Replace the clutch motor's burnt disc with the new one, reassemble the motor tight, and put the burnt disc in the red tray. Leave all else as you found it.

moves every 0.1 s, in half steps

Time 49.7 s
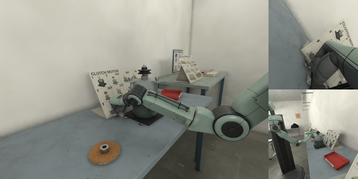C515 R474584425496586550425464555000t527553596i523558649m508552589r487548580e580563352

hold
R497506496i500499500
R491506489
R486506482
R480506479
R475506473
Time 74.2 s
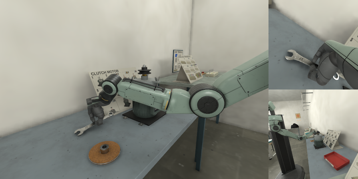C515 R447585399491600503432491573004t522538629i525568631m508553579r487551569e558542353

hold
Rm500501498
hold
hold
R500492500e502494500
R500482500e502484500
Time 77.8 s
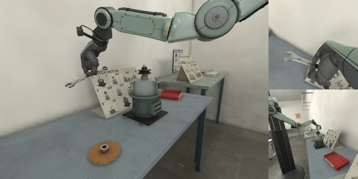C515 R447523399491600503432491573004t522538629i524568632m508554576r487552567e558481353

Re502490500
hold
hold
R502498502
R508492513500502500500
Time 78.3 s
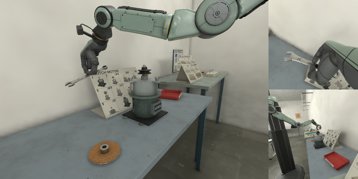C515 R447523399491600503432491573004t522538629i524568632m508554576r487552567e558480353

R516486528500504502500
R524488546500504502500
R533496559500506500500
R539500572500508500500
R542506578500508500500
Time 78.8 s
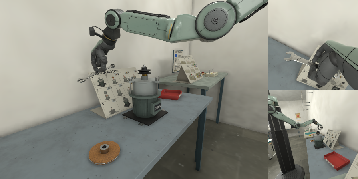C515 R456522415490599504437491577004t522538629i524568632m508554576r487552567e562482359

R546508581500508500500
R550510581500508500500
R552510579500508500500
R552512577500508500500
R553512575500508500500
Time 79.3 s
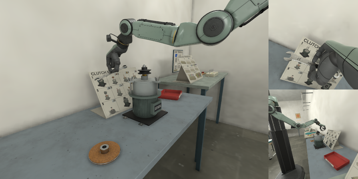C515 R468525435490599504442491581004t522538629i524568632m508554576r487552567e569485368

R555514572500508500500
R559516570500508500500
R562518569500508500500
R562516569502508500500
R564516565502508500500
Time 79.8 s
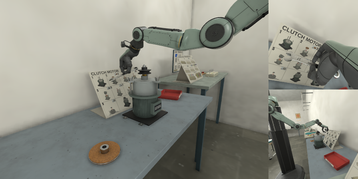C515 R487530456491599505449491586004t522538629i524568632m508554576r487552567e577487376

R569518561500508500500
R571520560500508500500
R571520558500508500500
R573522556500508500500
R576522552500508500500
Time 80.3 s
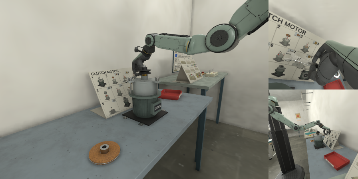C515 R505536471491599505455491589004t522538629i524568632m508554576r487552567e587491382

R576522548500508500500
R577522544502508500500
R579522543502508500500
R581524541500510498500
R582526537500510498500
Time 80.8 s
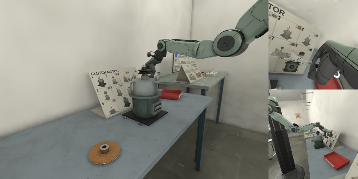C515 R529543485492599506463491593004t522538629i524568632m508554576r487552567e597495384

R582526535500508500500
R584526533500508500500
R585526531500508500500
R585528529500508500500
R585532525500508500500
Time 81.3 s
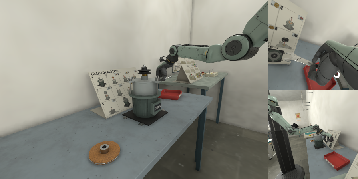C515 R552551493492599507471491595004t522538629i524568632m508554576r487552567e608500385

R584534523500508500500
R582536521500508500500t501506497i501495497
R580538518500508500500
R568536517502506498500
R553536513500506498500
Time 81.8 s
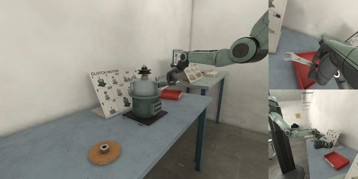C515 R572561499493599507476491597004t522538629i524568632m508554576r487552567e617502385

R535530507500506500500
R522524505
R510522501
R504518501
R502510498
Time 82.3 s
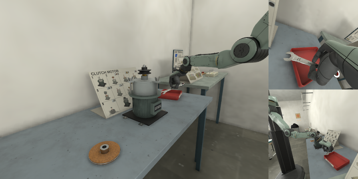C515 R578568500493599507479491597004t522538629i524568632m508554576r487552567e619502386

hold
hold
R500498500
R500500500
R498512502
R498524502
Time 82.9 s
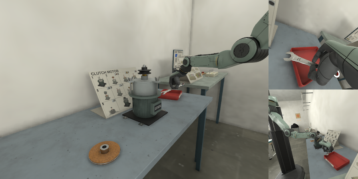C515 R578570500493599507479491597004t522538629i524568632m508554575r487552567e619502386

R498528500
R500526500
R500526500
R500524500
R500520500
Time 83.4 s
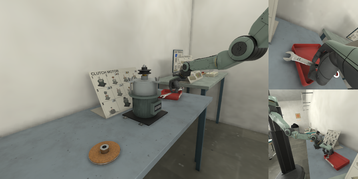C515 R578577500493599507479491597004t522538629i524568632m508554576r487552567e618500388

R500514500
R500512500
R500510500
hold
hold
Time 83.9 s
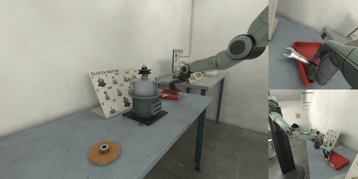C515 R577581500493599507479491597004t523538629i524568632m508554576r487552567e618499390

R500500498
hold
hold
hold
R500502500t500503499i500497499
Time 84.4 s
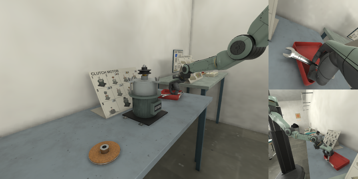C515 R577581500493599507479491597004t523538629i524568632m508554575r487552567e618499390

Rt501500500i500499500
R502502500t500499500i500501500
hold
Rt500499500i500502500
R500496500t500498500
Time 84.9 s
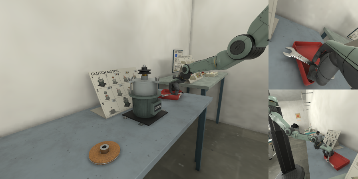C515 R578581500493599507479491597006t523537629i524570632m508554576r487552567e618499390

R500486500t500495500i499505500m500500501r500500501
R498474498t500493501i499509499m500499506r500498505
R497462496500502500500t499497500m500499507r500499506
R491454489i500504499m500500507r500499506
R477444475500504500500t500503499m500500507r500499506
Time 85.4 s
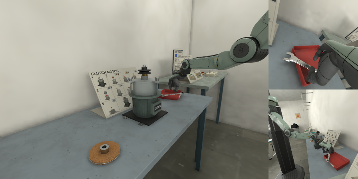C515 R576571498493599508480491598015t522532629i523579631m508553584r487550574e618502386

R465436461500504498500m500499506r500498505
R454430448500504498500t500502500m500499504r500498504
R443424438500506498500
R438420431498508498500m500500501
R437420429498508498500
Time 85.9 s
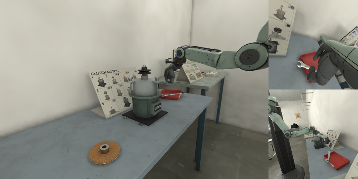C515 R563553484494599509485490598013t522534629i523579631m508552589r487548579e614509374

R435424429498506498500
R433426427498506498500
R431426425498506498500
R431428425498506498500
R431430425498506498500
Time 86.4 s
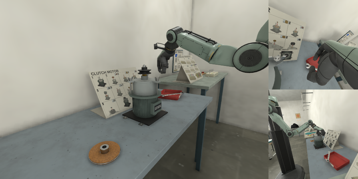C515 R543530462496599510492490599012t522534629i523579631m508552589r487548579e606509367

R429432424498506498500
R427432422498506498500
R426436420500506498500
R426444420500506498500
R427454422498506498500
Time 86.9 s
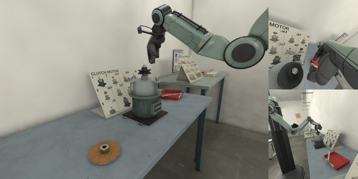C515 R524513440498599511499489599012t522534629i523579631m508552589r487548579e592505362

R438476433498506498500
R454502452498504498500
R473518472
R491524489
R500524498
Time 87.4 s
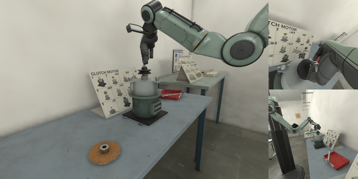C515 R515515431500599510501490599012t522534629i523579631m508552589r487548579e585503358

R500522500
R500514500
hold
R500500500
hold
Ri500499500
Rt500503500i500496500
Rt500505500i500495500
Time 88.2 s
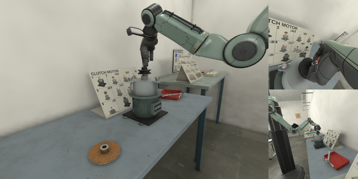C515 R515518431500599510501490599011t522535629i523577631m508552589r487548579e586504357

Ri501495500
Rt500498500i501495500
Ri501495500
Ri500495500
Ri500495500
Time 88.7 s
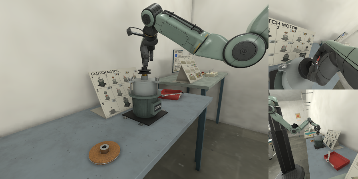C515 R515518431500599510501490599007t522535629i524568631m508552589r487548579e586504357

Ri500497500
Rt500503499i500498499
Rt501505498i501497497m500500497r500501498
Rm500500496r500500497
Rt500504499i501495498m500500496r500500496
R498500500500480500500m500500496r500500497
R498500502500446500500t500504498i501494497m500500496r500501497
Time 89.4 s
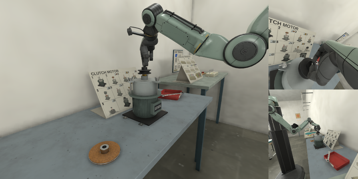C515 R515518431499599510495490599004t522537629i525568631m508553584r487549575e588504357

R500502502500424500500t501505498i501493497r500501497
R500502502500420500500t501506497i501493496m500500497r500501497
R498502502500422502500
R498502500500424502500t500507497i501492496m500501497r500501497
R498502500500424502500
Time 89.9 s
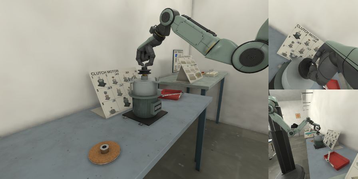C515 R514518431493599507430490571004t522537629i524568631m508553579r487550571e599509361

R498502500500424502500t501508497i502491496m500501497r500501497
R498502500500424500500
R498502500500422500500
R498502500500420502500
R500504500498420502500
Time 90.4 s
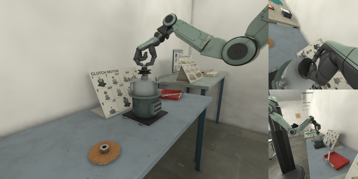C515 R513518431489599501401489504005t522537629i525568631m508554577r487551568e599502375

R500504500498420500500
R500502500500424500500
R500502500500430500500
R500502500498436500500
R500502500498442500500
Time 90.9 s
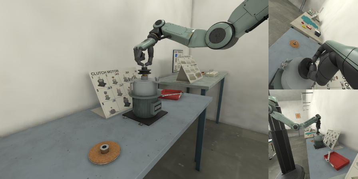C515 R513517430491599494421489440005t523537629i525568631m508554577r487551568e590486390

R500502500500450500500
R500504500500456498500
R500504500500458498500
R500504500500458500500
R502504500500466500500
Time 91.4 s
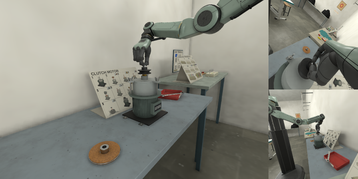C515 R513517429494599491454489412005t523537629i525568631m508554577r487551568e580468398

R502504502500482500500
hold
hold
Rt501507497i501493496m500500499
R502504502500504498500t500503499i500497499
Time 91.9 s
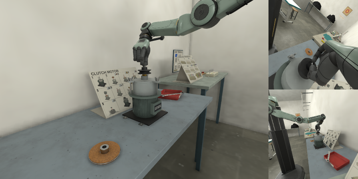C515 R513517429495599490461489408005t523537629i525568631m508554576r487551568e578464399

R501504504500520498500t500499500i500500501m500500501
R501504504500534500500i500501500m500500501
R502504502500540500500t500498500
R502502502498542500500i500501500
R502502502498544502500t500497500i500503500
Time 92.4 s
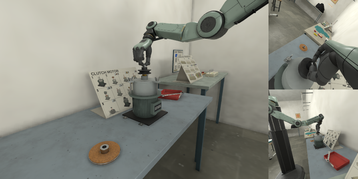C515 R513518430494599492436490424007t523536629i525569631m508554577r487551568e585478395

R502502502500552502500t500495500i499508500m500499502r500499502
R504502502500562500500t500497500i498510499m500499506r500499506
R504500501500564500500t500501500i499506499m500500507r500499506
R502500500500570500500i500501500m500500507r500499507
R502500500500578500500t500503500i500499500m500500506r500499506
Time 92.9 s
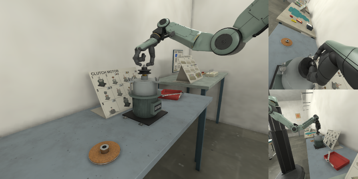C515 R513518431490599497404490472014t522534629i524579630m508553584r487549575e595496383

R502500500500580502500m499499505
R502500498502578502500
R502500498502578500500i500499500m500500501
R504500501500578498500r500500501
R502502500500576498500
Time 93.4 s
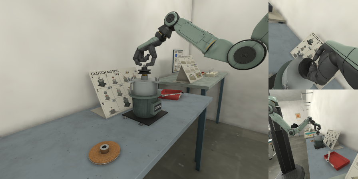C515 R514518431490599504412490546011t523535629i524577631m508552589r487549579e600507366

R502502498502574498500
R502500498502574498500
R500500498502576498500
R500500498502578498500
R500500498500578498500
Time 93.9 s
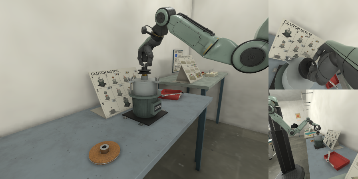C515 R515518431495599509465489593010t523535629i524577630m508552589r487549580e594508358

R501500496500580498500
R501500496501584496500
R499500496501588496500
R498498498501566496500
R500498498501528496500
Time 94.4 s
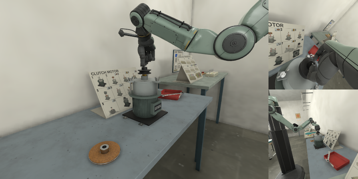C515 R515518430503599510537490592011t523535629i524577630m508552589r487549580e578497359

hold
hold
hold
hold
hold
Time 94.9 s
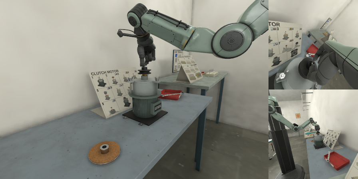C515 R516518430504599510539489591011t523535629i524577630m508552589r487549580e577496359

R498502502
hold
hold
hold
Rt500503500i500496500
Rt499504500i500495500
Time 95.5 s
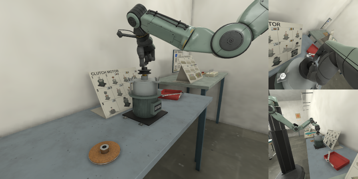C515 R515518430504599510539489592010t523536629i524576631m508552589r487549580e576496359

Rt500504500i501495500
Rt500498500i501495500
R502500500i500495500
Ri500495500
Rt500502499i500499499
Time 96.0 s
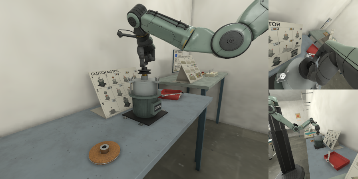C515 R515518430504599510539489591006t522535629i524569631m508552589r487549580e577496359

Rt501506497i501497497m500500497r500500497
Rt501508496i501494496m500500496r500500496
Rm500500496
R500500502500478500500t500508497i501492497m500500496r500500497
R500500502500442500500m500500496r500500497
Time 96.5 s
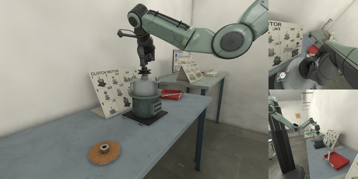C515 R515518430504599510533489594004t522538628i524569630m508553584r487549575e578498359

R500500502500422500500t501508497m500500496r500500497
R500502502500418500500m500500496r500501497
R499502504500416502500m500500496r500501497
R499502504500418502500
R500502502500422500500m500501497r500501497
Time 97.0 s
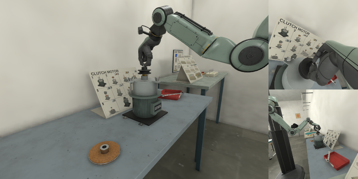C515 R514518431496599509458490590004t522537629i524568630m508553578r487550571e595508358

R500502502500424500500
R498502502500424502500
R498502502500424502500r500501498
R498502502500424502500
R498502502500422502500
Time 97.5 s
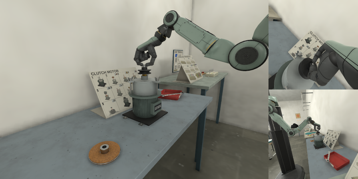C515 R514518431491599505409490540005t522537629i524568630m508554576r487552567e600507367

R498502504498422500500
R498502502498420500500
R498502502500418502500
R498502502500420502500
R498502502498428500500
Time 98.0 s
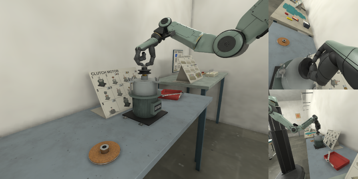C515 R513518430490599497407489465005t523537629i524568630m508554576r487552567e595494384

R498502502498436500500
R498502502500438500500
R498502502500446500500
R498502502500456500500
R498502502500458500500
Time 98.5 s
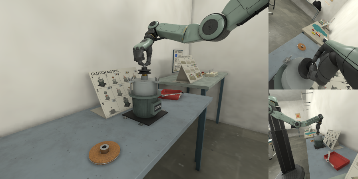C515 R513518429493599492438489423005t523537629i524568630m508554576r487552567e585477395

R498504502500460500500
R498504502500462498500
R498502502500474498500
R498502502500488500500
hold
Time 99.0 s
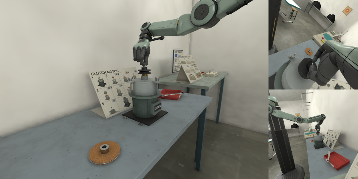C515 R513518429496599491461490409005t523537629i524568630m508554576r487552567e578464399

hold
Rt500505498i501496499
R499504504500504500500t500501500i500499500
R499504504500520500500t500499500i500501500
R499504504500534500500
